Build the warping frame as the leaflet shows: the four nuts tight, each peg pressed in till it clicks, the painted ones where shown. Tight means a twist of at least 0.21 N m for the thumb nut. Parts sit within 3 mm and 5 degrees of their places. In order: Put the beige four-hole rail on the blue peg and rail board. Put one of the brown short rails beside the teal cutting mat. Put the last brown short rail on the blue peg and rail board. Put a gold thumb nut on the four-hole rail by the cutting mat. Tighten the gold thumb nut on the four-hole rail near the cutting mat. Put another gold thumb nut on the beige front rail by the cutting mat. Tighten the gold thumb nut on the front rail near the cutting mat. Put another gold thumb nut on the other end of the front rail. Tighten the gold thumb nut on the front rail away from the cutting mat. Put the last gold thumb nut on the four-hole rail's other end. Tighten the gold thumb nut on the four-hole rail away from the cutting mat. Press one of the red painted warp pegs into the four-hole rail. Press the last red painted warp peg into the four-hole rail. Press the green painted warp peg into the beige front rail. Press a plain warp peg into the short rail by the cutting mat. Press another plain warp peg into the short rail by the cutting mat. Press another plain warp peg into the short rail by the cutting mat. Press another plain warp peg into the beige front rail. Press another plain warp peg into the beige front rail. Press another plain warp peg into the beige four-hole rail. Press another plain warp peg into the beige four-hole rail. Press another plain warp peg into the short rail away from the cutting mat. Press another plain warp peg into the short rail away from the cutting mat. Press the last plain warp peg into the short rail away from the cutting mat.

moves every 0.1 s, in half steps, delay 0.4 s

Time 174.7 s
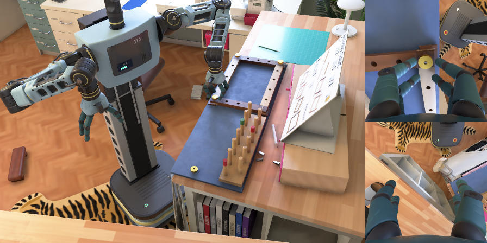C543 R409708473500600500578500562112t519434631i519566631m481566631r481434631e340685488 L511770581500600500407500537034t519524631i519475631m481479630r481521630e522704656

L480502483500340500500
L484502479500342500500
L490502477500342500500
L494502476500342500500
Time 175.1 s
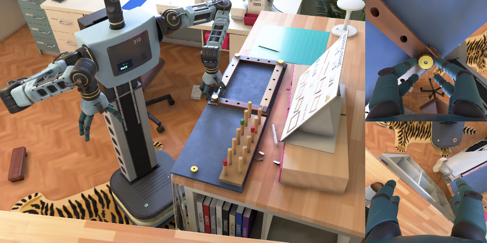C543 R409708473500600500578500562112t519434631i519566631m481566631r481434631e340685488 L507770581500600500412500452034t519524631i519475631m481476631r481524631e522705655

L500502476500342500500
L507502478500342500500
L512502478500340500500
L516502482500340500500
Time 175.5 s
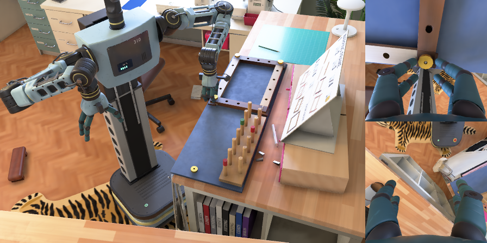C543 R409708473500600500578500562112t519434631i519566631m481566631r481434631e340685488 L505770578500600501481501402034t519524631i519475631m481476631r481524631e524708651

L520502487500340500500
L523504493501342499500
L524504497501342499500t500495500i500506500m500505500r500495500
L524502503500342500500
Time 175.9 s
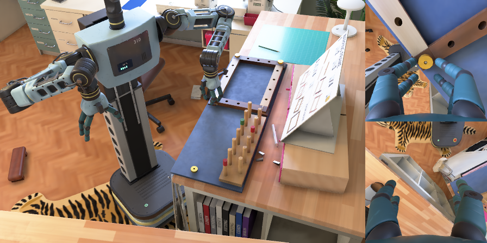C543 R409708473500600500578500562112t519434631i519566631m481566631r481434631e340685488 L506770574499600501564501423034t519524631i519475631m481476631r481524631e525712648

L522502507499350499500t500495500i500506500r500495500
L515502508500390500500t500499500i500503499r500497499
L508502506500438500500t500493497i500513495m500510496r500489496
L503502503500474500500t500487495i500522491m500519492r500480492
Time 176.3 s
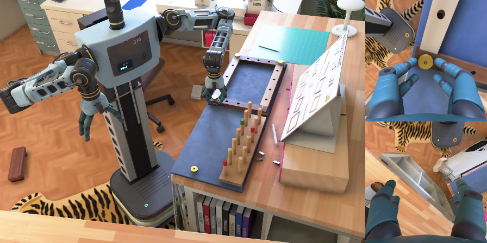C543 R409708473500600500578500562112t519434631i519566631m481566631r481434631e340685488 L510770572499600501600501501029t519522631i519477631m481478631r481522631e525713647

Lt500484494i500526489m500522490r500478490
Li500525489m500515493r500485493
Lt500483494i500526488m500511495r500489495
L499500501500508500500t500485495i500524490m500509497r500491496
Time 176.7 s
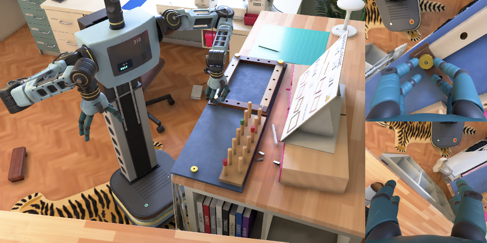C543 R409708473500600500578500562112t519434631i519566631m481566631r481434631e340685488 L512770573499600500584501554024t519520631i519480631m481482630r481517630e525712648

L493502498500548500500m500508497r500492496
L485502495500596500500t500487495i500522491m500507497r500493497
L478502496500632500500t499489496i500520493m500504498r500495498
L475502499500650500500t499491497i500517494m500502499r500498499e506494489
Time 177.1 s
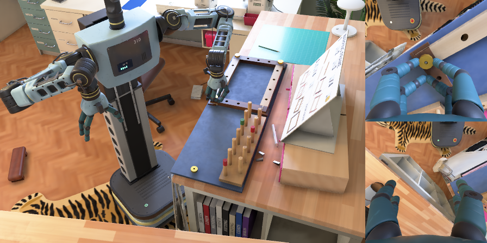C543 R409708473500600500578500562112t519434631i519566631m481566631r481434631e340685488 L513770573499600500582500557021t519518630i519481631m481494626r481505626e525712648

L473502503500654500500i500516495m500501500r500499500e506490495
L474500510500656500500t500492498i500515495m500501500e503490497
L475502514500658500500i500514495m500501500r500499500
L479502519500658500500t500492498m500499500r500500499
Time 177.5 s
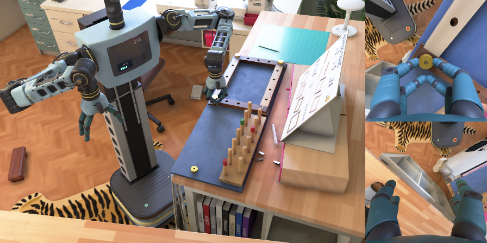C543 R409708473500600500578500562112t519434631i519566631m481566631r481434631e340685488 L510770572499600500600501509022t519518630i519481631m481494627r481506627e525713647

L485502522500658500500t500493498i500512496m500498500r500501500
L489502526500658500500t500494498i500510497m500497501r500503501
L495502527500658500500m500497501
L500502527500658500500i500511496m500500501r500501500
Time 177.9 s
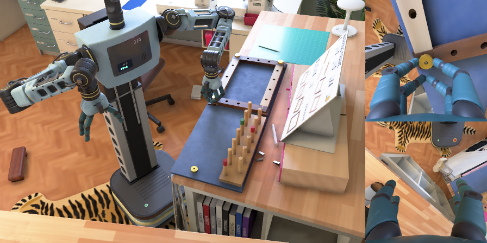C543 R409708473500600500578500562112t519434631i519566631m481566631r481434631e340685488 L506770573500600501571501430022t519519631i519481631m481493627r481507628e525712647

L504502526500658500500t500492498i500513496m500502500r500498500
L510502523500658500500t500491497i500514495m500504498r500497498
L516502521500658500500i500515495r500497499
L520502517500658500500t500493498i500513496m500501500r500499500
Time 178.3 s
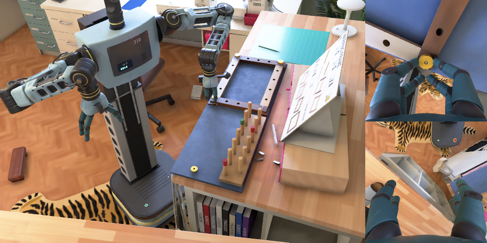C543 R409708473500600500578500562112t519434631i519566631m481566631r481434631e340685488 L505770577500600501492501400023t519519631i519480631m481490628r481509628e524710650

L522502512500658500500i500512496m500499501r500501501
L524502505500658500500m500498501
L525502501500658500500t499494499i500511497r500502501
L523502495500652500500t499496499i500508498
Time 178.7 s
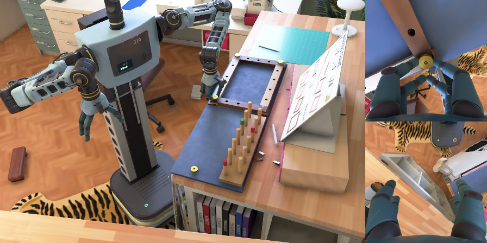C543 R409708473500600500578500562112t519434631i519566631m481566631r481434631e340685488 L507770581501600500418501443022t519519631i519480631m481493627r481507627e523706654

L517502498500612500500t500498499i500502499r500501500
L507502499500560500500t500501500i500498500
L498502504500494500500t500502500i500497500m500498500r500502500
L491502505500446500500t500504500i500495500m500495500r500505500
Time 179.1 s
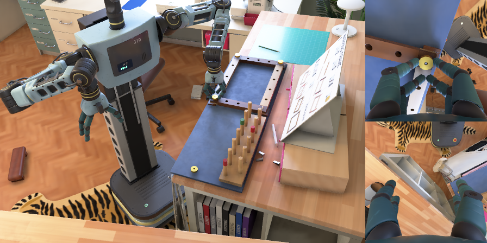C543 R409708473500600500578500562112t519434631i519566631m481566631r481434631e340685488 L511770581500600500403500526023t519519631i519481631m481491628r481508628e522704656

L490502507500442500500t500506500i500495500m500489502r500511502
L493502504t500503500i500498500m500488502r500512502
Lm500490502r500510502
Lt500499500
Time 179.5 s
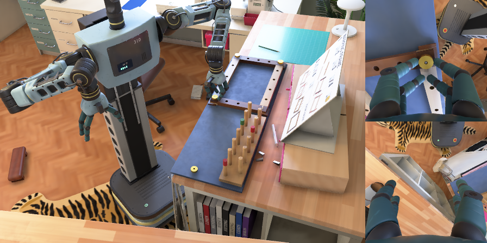C543 R409708473500600500578500562112t519434631i519566631m481566631r481434631e340685488 L512770581500600500415500553028t519521631i519478631m481490628r481510628e522704656

Lr500504501
Lm500498501
hold
hold
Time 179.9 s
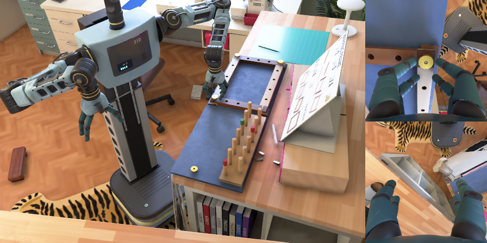C543 R409708473500600500578500562112t519434631i519566631m481566631r481434631e340685488 L511770582500600500406500534035t519525631i519475632m481478630r481521630e522704656

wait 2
L504502499499540499500
L509504495499574499500
L509504495500572500500
L506504497500546500500t500494500i500507500m500507500r500494500
Lt500497499i500506499m500505499r500495499
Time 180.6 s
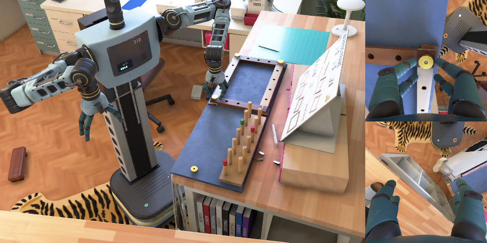C543 R409708473500600500578500562112t519434631i519566631m481566631r481434631e340685488 L511770582500600500406500533034t519525631i519475632m481476631r481524631e522704656

Lt500493498i500511497m500510497r500489497
Lt500493498i500512497m500511497r500488497
L499502501500502500500t500492498i500512496m500511497r500489497
Lt500492498i500513496m500508498r500492498
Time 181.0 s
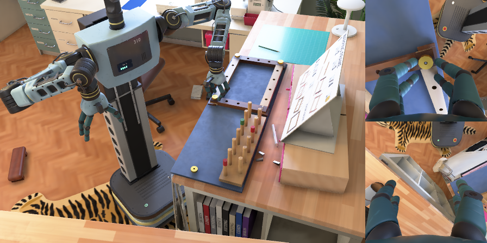C543 R409708473500600500578500562112t519434631i519566631m481566631r481434631e340685488 L512770581500600500423500564028t519522631i519478632m481478631r481523631e522704656

L499502501500502500500t500491498i500515495m500507498r500493498
L499502501500510500500t500490497i500517494m500506498r500494498
L500502500500518500500t500489497i500518494m500506498r500494498
L501502499500524500500t500488496i500519493m500506497r500494497
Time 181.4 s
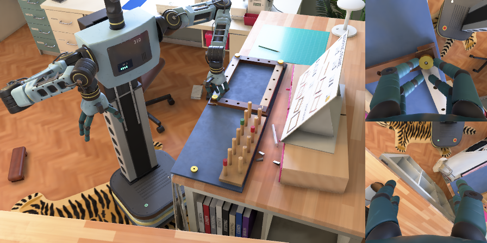C543 R409708473500600500578500562112t519434631i519566631m481566631r481434631e340685488 L513771581500600499424500565023t519519630i519480631m481488629r481512628e522704656

L501502499500524500500i500521492m500506497r500494497
L501502499500524500500t499487495i500522491m500507496r500493496
L501502499500524500500t499486495i500523491m500508496r500492496
L501502499500522500500i500524490m500509495r500491495
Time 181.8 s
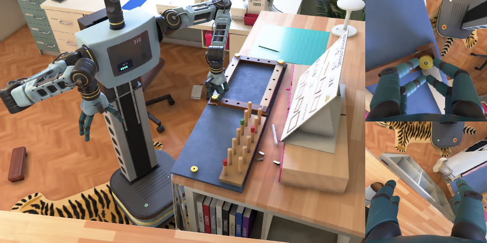C543 R409708473500600500578500562112t519434631i519566631m481566631r481434631e340685488 L513771581500600500428500570022t519518630i519480631m481494627r481507627e522704656

L500502497500522500500t500485494i500525489m500510495r500490495
L500502497499522499500t500484494i500526488m500511494r500489494
L500502497499522499500t499483493i500527487m500512493r500488493
L499502499500520500500t499482493i500529487m500513493r500487493
